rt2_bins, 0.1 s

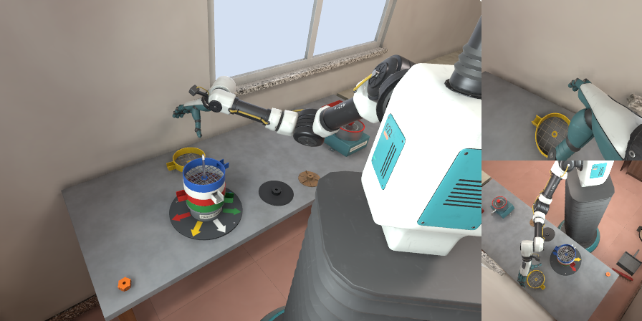R 566 -490 171, 30 30 -91, 71 -70 0, 96, tips 15 -36 106, 21 130 107, 4 131 108, -13 131 104, -31 125 83. Base. Camera 292 434 790, 6 -78 -63, -99 -10 3

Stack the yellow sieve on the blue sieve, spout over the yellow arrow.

0 128 127 116 128 128 128 0 128 128 128 128 128 128 128 128 128 128 128 128 128 128 128 128 128 128
